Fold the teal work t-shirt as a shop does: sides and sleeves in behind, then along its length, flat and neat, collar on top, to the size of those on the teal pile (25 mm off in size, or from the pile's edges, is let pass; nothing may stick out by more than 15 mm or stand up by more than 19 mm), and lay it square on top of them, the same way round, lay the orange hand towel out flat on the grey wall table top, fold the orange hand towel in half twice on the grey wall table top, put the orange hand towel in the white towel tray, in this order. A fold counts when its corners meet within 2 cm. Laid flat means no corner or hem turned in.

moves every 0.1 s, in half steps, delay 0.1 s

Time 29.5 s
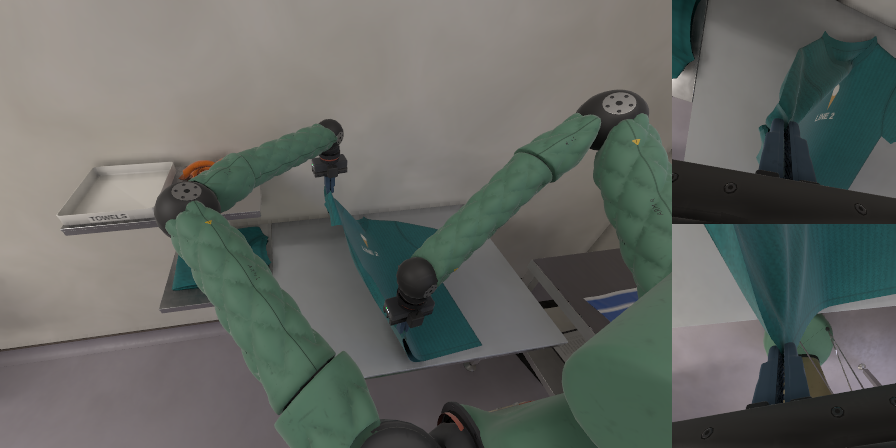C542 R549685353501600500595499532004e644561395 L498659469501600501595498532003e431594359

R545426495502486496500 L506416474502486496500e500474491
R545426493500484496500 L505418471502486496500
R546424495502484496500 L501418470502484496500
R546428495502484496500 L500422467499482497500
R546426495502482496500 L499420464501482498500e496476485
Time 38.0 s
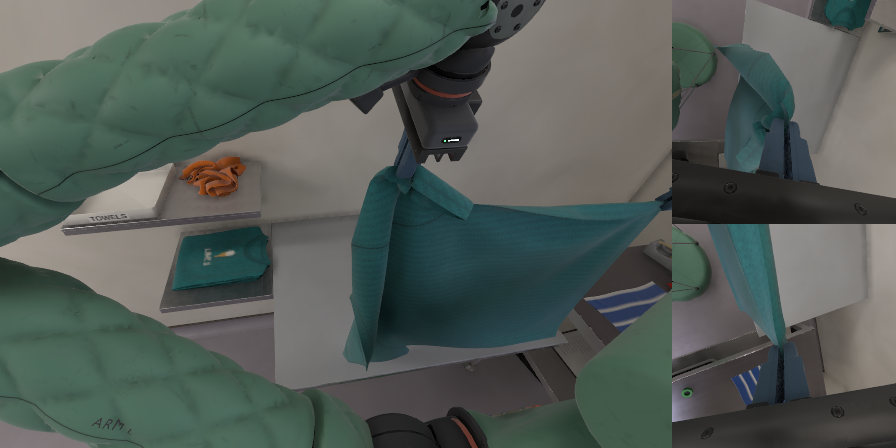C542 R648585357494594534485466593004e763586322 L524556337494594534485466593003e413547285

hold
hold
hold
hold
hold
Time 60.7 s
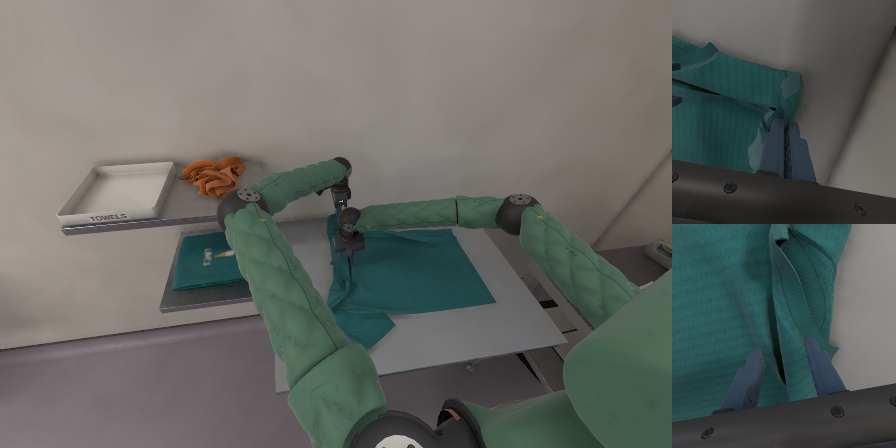C542 R515731447499600500401499484043e632638410 L507706489500600501485499599003e451613378

R499498484
R498500477
R498500472
R495504464501502498500e484508497
R495508460e484510497
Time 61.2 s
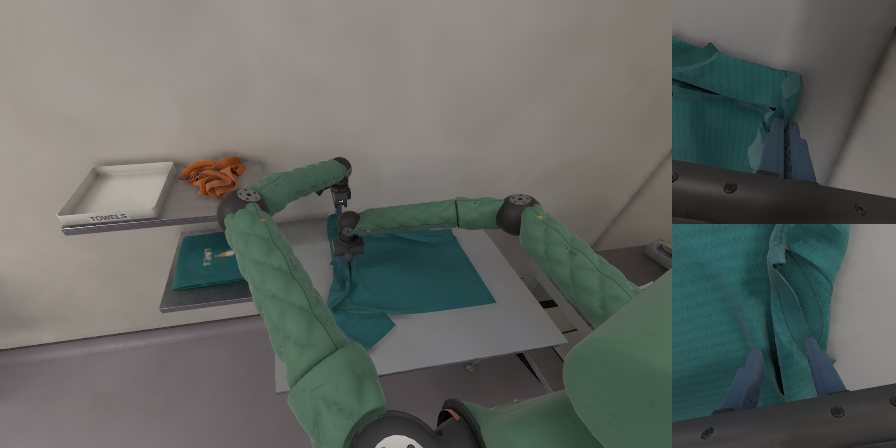C542 R514732441500600500401500485043e632638410 L507706489500600501485499599003e451613378

R495516460e479518497
R497522465
R499524475
R501524485
R502520492
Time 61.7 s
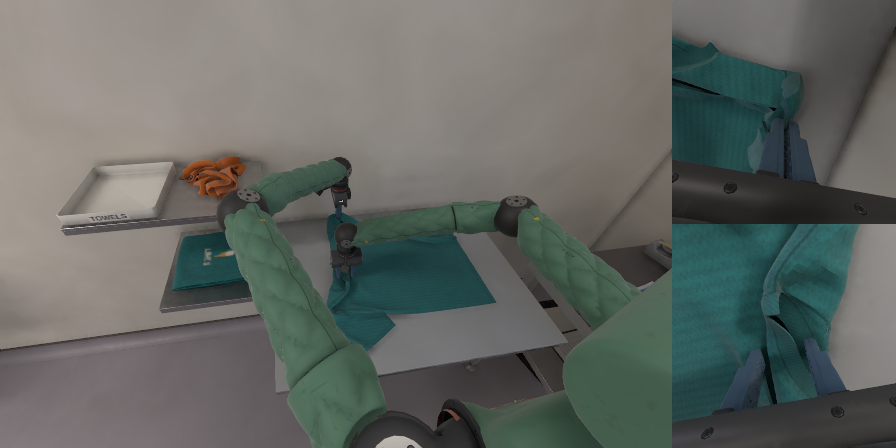C542 R513738434500600500401500485043e630640410 L507706489500600501485499599003e451613378

R503514495
R504506497
hold
hold
R498496499500500500492
R496496498500500500490
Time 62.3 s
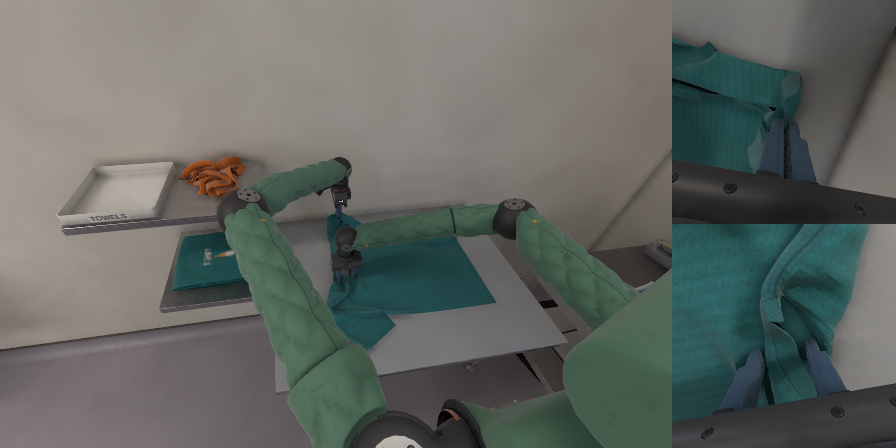C542 R513740433500600500401500485043e630642410 L507706489500600501485499599003e451613378

R495498497500500500490
R496498498500500500490
R497496496500500500490
R497496496500500500490
R495496497502500501490
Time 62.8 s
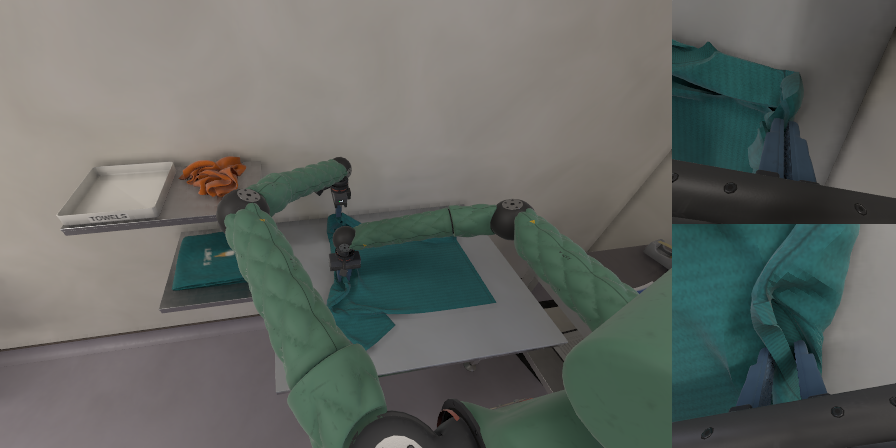C542 R511740433500600500401500485023e628642410 L506706489500600501485499599003e451613378

R495498497502500501490
R495498497500500500494
R497498496500500500495
R499496497
hold
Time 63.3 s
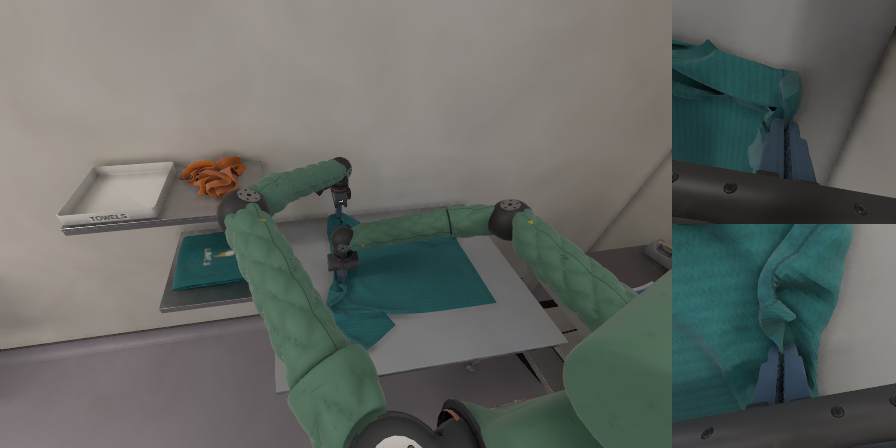C542 R510740433500600500401500485004e627642410 L507706489500600501485499599003e451613378

hold
hold
R501492498
R498486499
R495478497
R490474498
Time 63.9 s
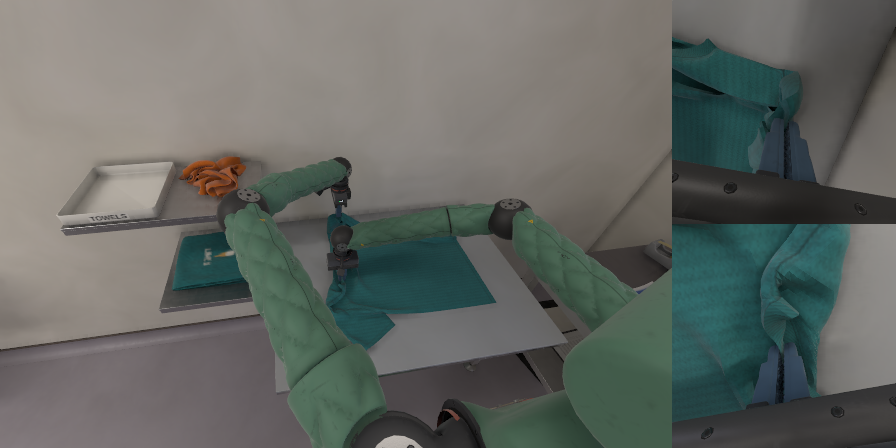C542 R509738433500600501401500485004e627641410 L507706489500600501485499599003e451613378

R483470499499498502500
R476470500
R469478501498500499500
R464486501
R460492501
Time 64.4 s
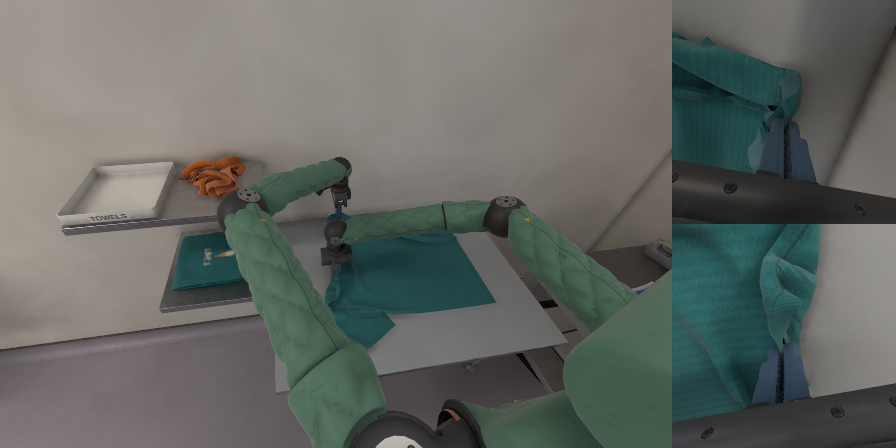C542 R501733434500600499401500485004e620639409 L507706489500600501485499599003e451613378

R462492502
R460492501
R462494500
R462498500
R463502503
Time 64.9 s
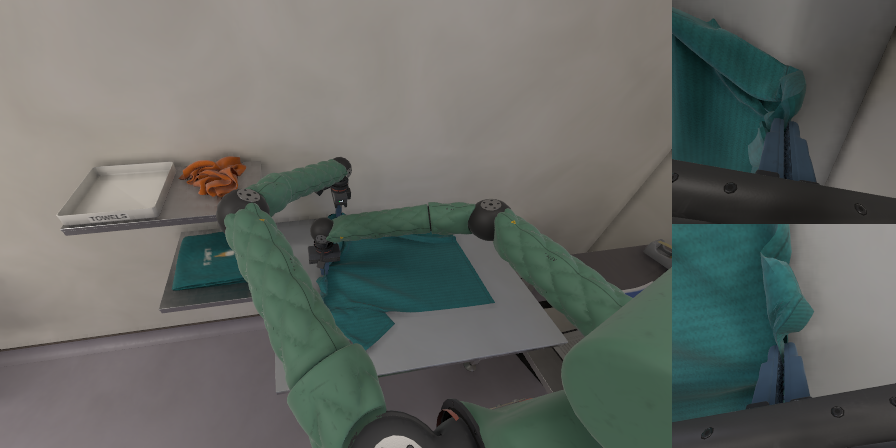C542 R491732435501600499401500485004e610641407 L507706489500600501485499599003e451613378

R462508500
R467514500
R470516499
R478512500
R486508498
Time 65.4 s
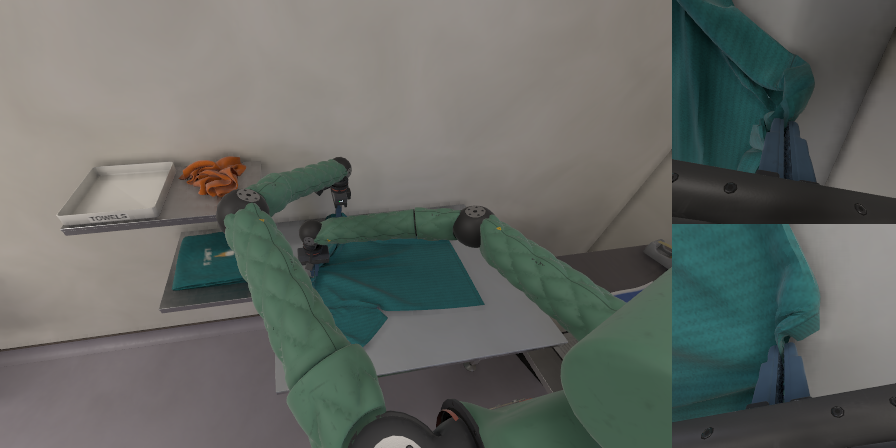C542 R482736435501600499401500485004e600644403 L506706489500600501485499599003e451613378

R492506498
hold
hold
R501496498
hold
hold
